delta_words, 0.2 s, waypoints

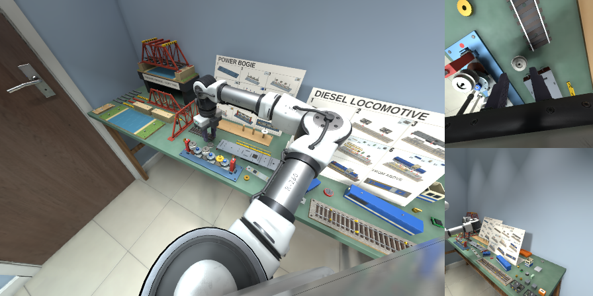R -56 448 487, 0 100 0, 69 0 72, 36. Base. Camera 514, 0 73 68, 100 0 0

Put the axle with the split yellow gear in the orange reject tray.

R right 8 up 28 near 22 ccw 3 open 4
